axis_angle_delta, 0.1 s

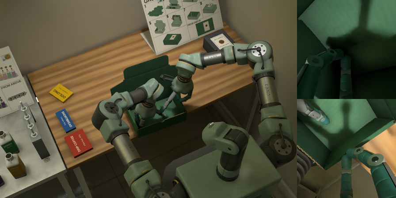R 527 -114 894, 6 9 -99, 32 -94 -7, 73, tips 0 -117 122, 7 5 148, -6 4 147. L 536 74 818, 7 23 -97, -11 -97 -23, 74, tips 0 116 123, 8 -9 149, -5 -4 147. Base. Camera -363 394 2262, 56 -22 -80, -42 -90 -4

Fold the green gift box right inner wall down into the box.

right position: 0.2 -0.1 -1.0; rotation: -0.38 0.91 -0.17 0.4; gripper: 5.2; thumb: 0.0 4.0 2.5; index: -0.4 -0.3 -0.1; middle: 0.3 -0.2 0.0
left position: -0.1 0.2 -1.1; rotation: 0.98 0.16 -0.10 1.8; gripper: 7.6; thumb: 0.0 -0.3 0.3; index: -0.1 0.1 0.0; middle: -0.5 -0.2 0.3
base: 0.0 0.0 0.0
